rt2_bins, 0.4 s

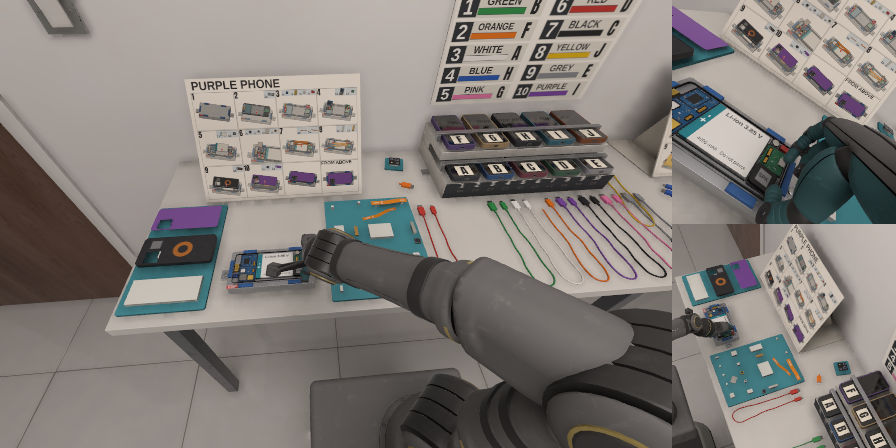R 366 189 43, 1 24 -97, 100 -5 0, 16, tips 14 19 91, 14 60 92, 5 36 62. Base. Head -5 48. Camera 18 152 555, 67 -6 -74, -9 -100 0

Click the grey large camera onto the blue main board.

0 131 115 131 128 128 107 216 128 131 127 128 126 127 128 128 126 128 128 128 128 128
